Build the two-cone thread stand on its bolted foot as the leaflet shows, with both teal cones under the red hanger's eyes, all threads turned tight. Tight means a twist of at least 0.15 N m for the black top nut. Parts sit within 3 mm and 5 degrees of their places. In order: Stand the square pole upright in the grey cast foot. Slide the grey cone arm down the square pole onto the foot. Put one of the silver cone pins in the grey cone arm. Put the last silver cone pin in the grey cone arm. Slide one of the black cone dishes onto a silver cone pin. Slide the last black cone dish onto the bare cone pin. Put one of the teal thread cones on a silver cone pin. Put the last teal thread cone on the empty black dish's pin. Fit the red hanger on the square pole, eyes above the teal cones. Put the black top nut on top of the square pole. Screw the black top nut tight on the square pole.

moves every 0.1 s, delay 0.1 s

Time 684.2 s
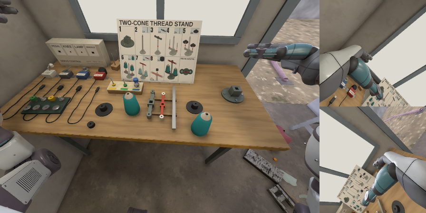C551 R572545342419516556558528576119t521486652i530630654m506630655e620625229 L384521354583514554554505416119t521513652i530370654m506370654e380624271

hold
R500498500 L500499500
R500495500e501494499 L500495500e494495493
R500490499e502489497 L500490499e490490487
R500485499e502484497 L499486498e489485486
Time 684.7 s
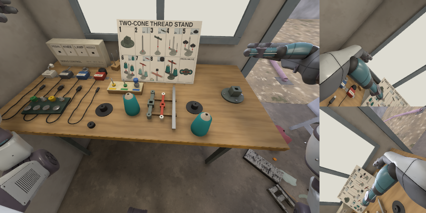C551 R572545342419516556558528576119t521486652i530630654m506630655e620626230 L384520354583514554554505416119t521513652i530370654m506370654e379624270

R500482499e502481497 L499483499e491482488
R500479500e501478498 L500478500e491478489
R500476500e502475500 L500475500e490475490
R500472500e503473503 L500472500e489473492
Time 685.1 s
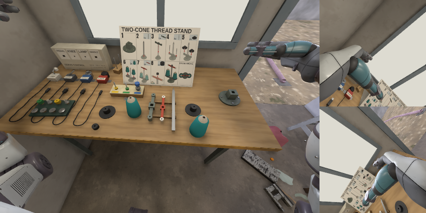C551 R572544344419516556558528576119t521486652i530630654m506630655e622626231 L384520356583514554554505416119t521513652i530370654m506370654e375624267

R500473500e503474502 L500474500e491474493
R500475500501500500500e502476500 L500475500501500500500e494476494
R500479500e500479498 L500479500e497479495
R500479500e500479499 L500480500e497479496
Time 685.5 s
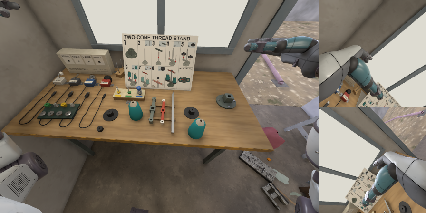C551 R573542346419515556558527577119t521486652i530630654m506630655e623624234 L384518358583513554554506416119t521513652i530370654m506370654e372622267

R500479500e500478501 L500479500e496478496
R500479500e500478501 L500478500e496478497
R500480500e500479500 L500480499e498479497
R500480500e500479499 L499480499e498480497
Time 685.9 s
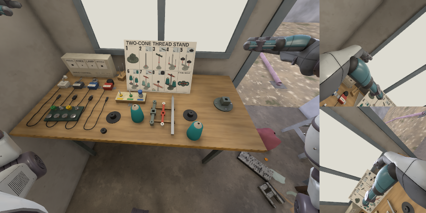C551 R573542348419515556558527577119t521486652i530630654m506630655e624624236 L385518360583513554554506416119t521513652i530370654m506370654e370622267

R500479500e499479499 L500479500e498479497
R500477500e499477500 L500477500e497477497
R500478500e499477499 L500478500e499478496
R500478500e499477498 L500478500e499477496
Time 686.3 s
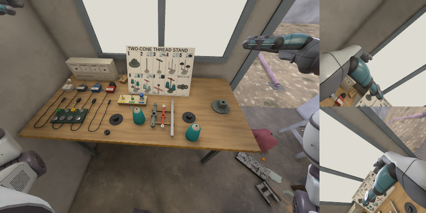C551 R574542350419515556558527577119t521486652i530630654m506630655e624624238 L385518362583513554554506416119t521513652i530370654m506370654e370622268

R500476500e499476498 L500477500e499477496
R500475499e499475498 L500476499e499476496
R500476499e499475497 L500476499e500476496
R500477499e498476496 L500477499e501477496
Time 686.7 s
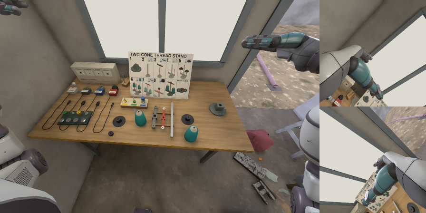C551 R574543353419515556558527577119t521486652i530630654m506630655e624625241 L386519366583513554554506416119t521513652i530370654m506370654e370622270

R500478500e497476495 L500478499501500500500e502477495
R500477500501500499500e497476495 L500477500e501476495
R500477500e497475495 L500477500e500475495
R500478500e496476495 L499478499e501476495
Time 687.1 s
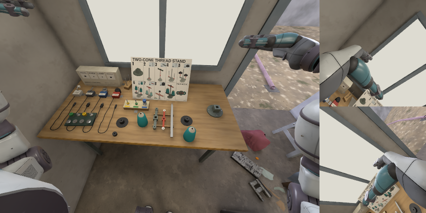C551 R575544358419515556558526577119t521486652i530630654m506630655e624626244 L387520370583512554554507416119t521513652i530370654m506370654e372624274

R500479499e495476494 L499479499e502477495
R500480500e495476493 L500481500e503477494
R500482500e494476492 L501482501e503477493
R500485500499500500500e493478490 L501485501e503478491
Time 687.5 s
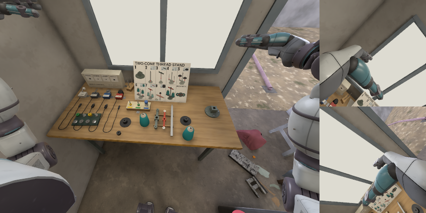C551 R577547366419515556558526577119t521486652i530630654m506630655e624627249 L388523378583512554554507416119t521513652i530370654m506370654e374625279

R500490501e492481489 L500489501499499500500e504481490
R500495501499501500500e494487491 L500494502e502486492
R500502502498501501500e496494495 L501500503498500501500e498493494
R500504502e499500499 L501504503e496497496
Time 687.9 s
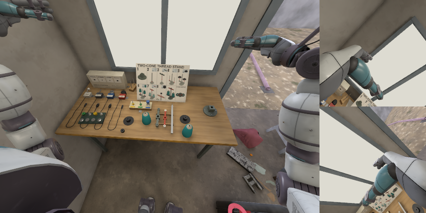C551 R579552375419516556558527577119t521486652i530630654m506630655e622628254 L390528387583513554554506416119t521513652i530370654m506370654e377626284

Re501500502
R500497500
hold
hold
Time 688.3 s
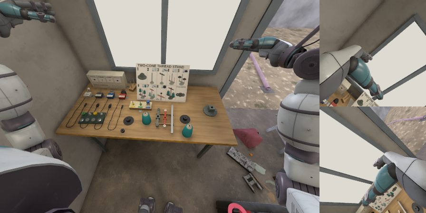C551 R578553375419516556558528576119t521486652i530630654m506630655e622628253 L390529387583514554554505416119t521513652i530370654m506370654e376626282

Lm500501500
Li498500500m500515501
Li495500500m500553484
Li493500499m502569455
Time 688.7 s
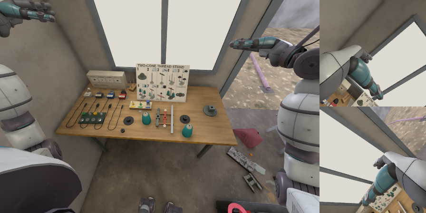C551 R578553375419516556558528576119t521486652i530630654m506630655e622628253 L390529387583514554554505416117t521514652i529370654m506381655e376626283

Li494500499m503551447
Lm502520462
Lm501505484
Lm500502492
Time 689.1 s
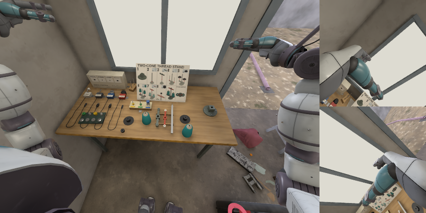C551 R578553375419516556558528576119t521486652i530630654m506630655e622628253 L390529387583514554554505416086t521514652i522371653m508445600e376626283

Lm500500495
hold
hold
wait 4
R497499501500499500500
